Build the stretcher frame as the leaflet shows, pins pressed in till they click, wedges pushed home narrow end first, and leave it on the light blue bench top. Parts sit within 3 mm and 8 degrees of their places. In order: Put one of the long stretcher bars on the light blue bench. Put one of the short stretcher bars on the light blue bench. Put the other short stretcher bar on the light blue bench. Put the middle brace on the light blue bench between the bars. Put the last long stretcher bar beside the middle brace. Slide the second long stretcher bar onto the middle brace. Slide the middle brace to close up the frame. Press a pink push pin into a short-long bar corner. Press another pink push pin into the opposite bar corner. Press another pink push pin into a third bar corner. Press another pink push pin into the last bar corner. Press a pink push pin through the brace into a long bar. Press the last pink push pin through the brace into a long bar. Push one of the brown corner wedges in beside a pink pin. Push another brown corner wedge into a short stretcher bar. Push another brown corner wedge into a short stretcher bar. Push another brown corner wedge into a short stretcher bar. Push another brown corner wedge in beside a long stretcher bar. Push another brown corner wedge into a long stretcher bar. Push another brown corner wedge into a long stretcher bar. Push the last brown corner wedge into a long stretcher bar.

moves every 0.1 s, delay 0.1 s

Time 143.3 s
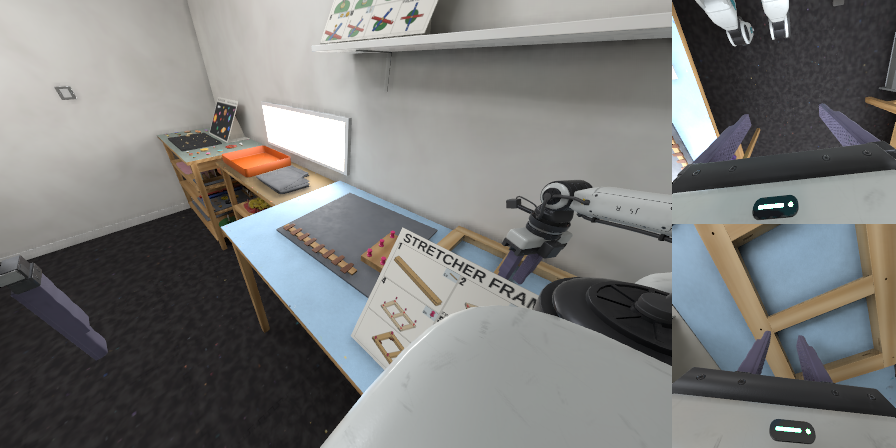C535 R617622355499600500599501514049e621535281 L416570270500600500429500429128e389517201 E455535

R512495519500530500500
R512496518500530500500
R512496519501529499500
R512495519501529499500
R512496518500529500500
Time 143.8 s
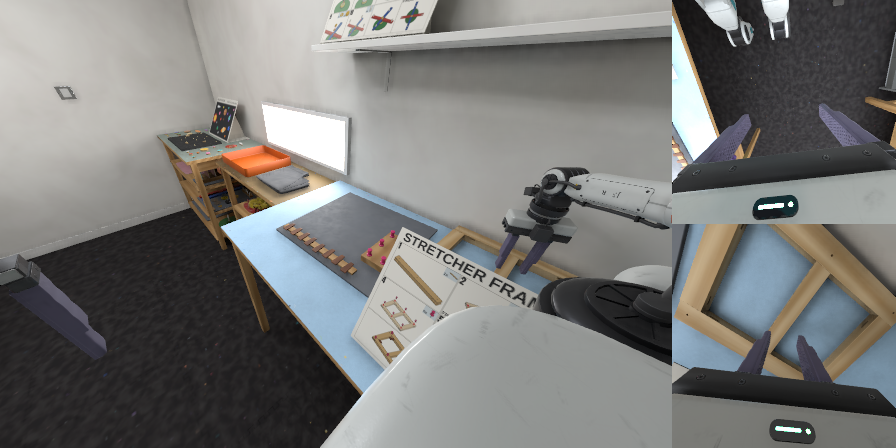C535 R624619365500600500591500459049e619535291 L416570270500600500429500429128e389517201 E455535

R511498517500526500500e494506516
R509500515500522499500
R506503510500515499500
R504505504500508499500
R502503501
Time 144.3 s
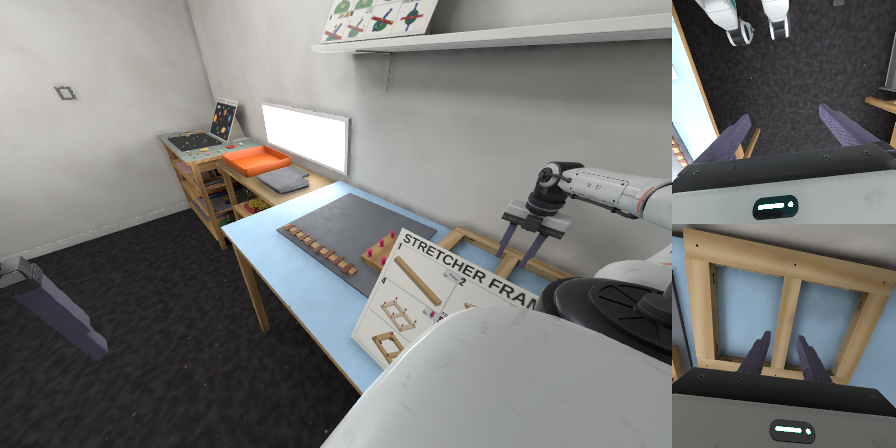C535 R628620372500600499569500427049e615538300 L416570270500600500429500429128e389517201 E455535

R500502501501500500500
R500501500
hold
hold
hold
R500502500
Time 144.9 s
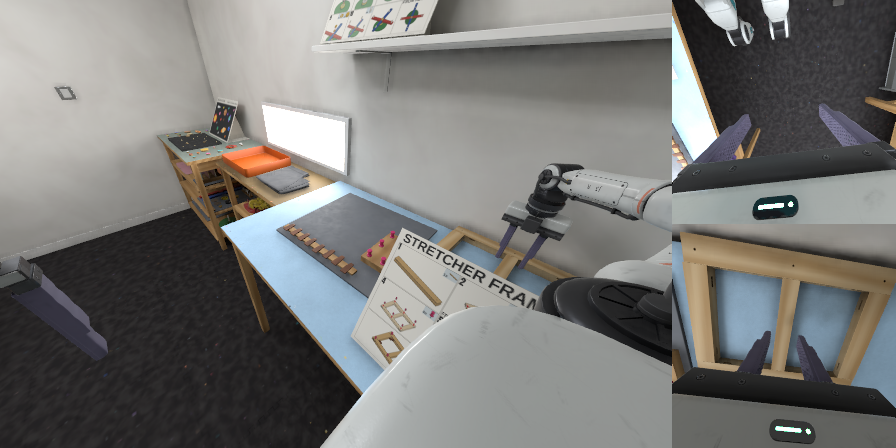C535 R629621373500600500567500426049e615538300 L416570270500600500429500429128e389517201 E455535

R500506500
R500515500
R500523501
R500526501
R500524500
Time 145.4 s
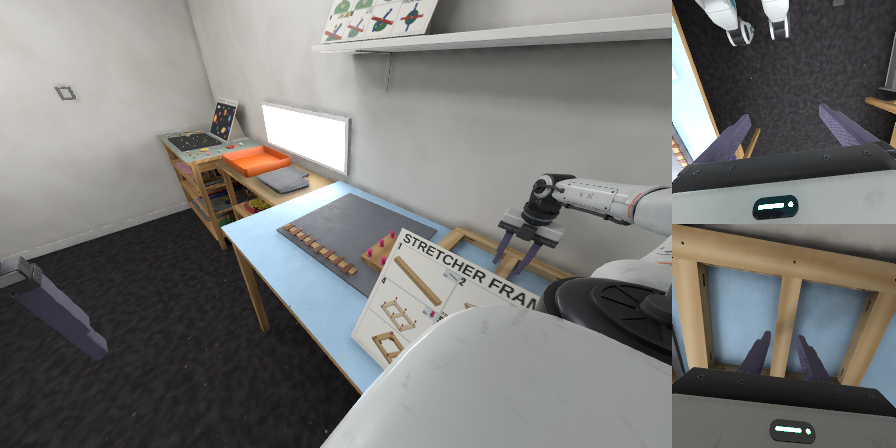C535 R629628373500600500567500426049e615539301 L416570270500600500429500429128e389517201 E455535

R500520500
R500515500
R500511500
R500508500
R500504500
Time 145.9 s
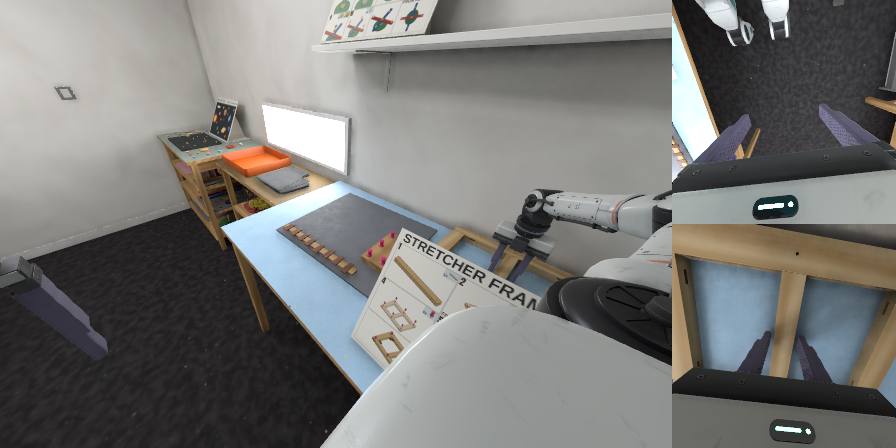C535 R629637373500600500567500426049e613541305 L416570270500600500429500429128e389517201 E455535

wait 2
R500500500500500500460
R500500500500500500460
R500500500500500500460
hold
R500500500500500500460
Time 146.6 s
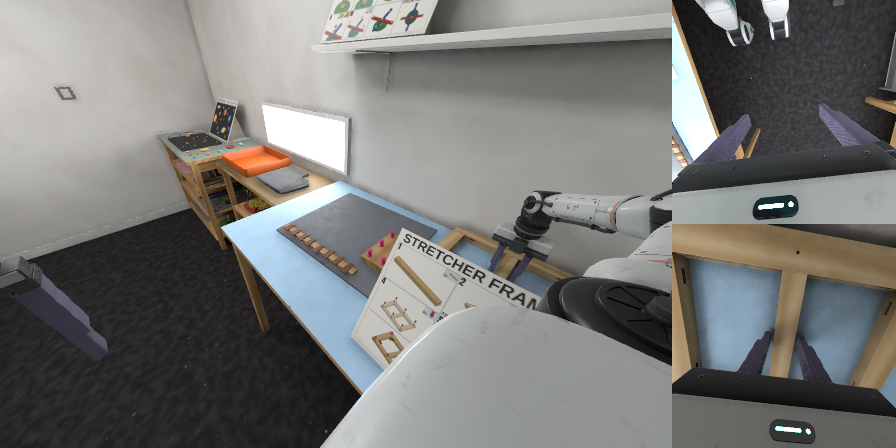C535 R629638373500600500567500426037e613541305 L416570270500600500429500429128e389517201 E455535

R500500500500500500490
R500500500500500500490
R500500500500500500490
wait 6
R500499500
R500496500
R500494500e502502497
R500493499
R498492499
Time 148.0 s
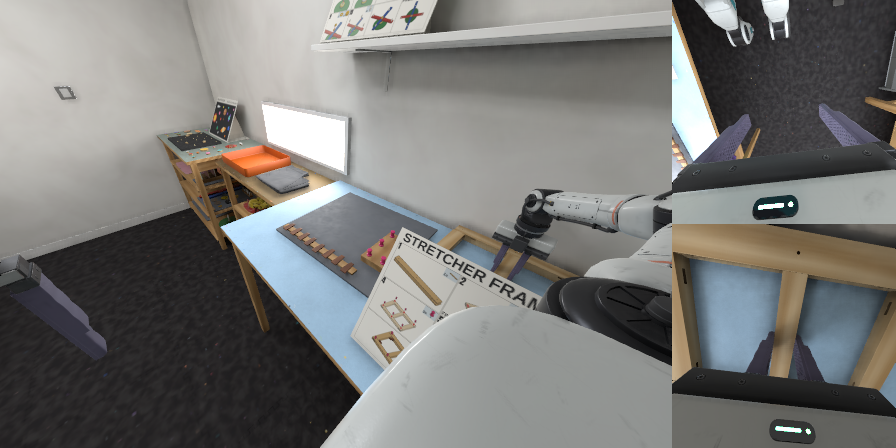C535 R629636372500600500567500426034e613541304 L416570270500600500429500429128e389517201 E455535

R495493496
R493496493
R491495491
R488495490
R488496489
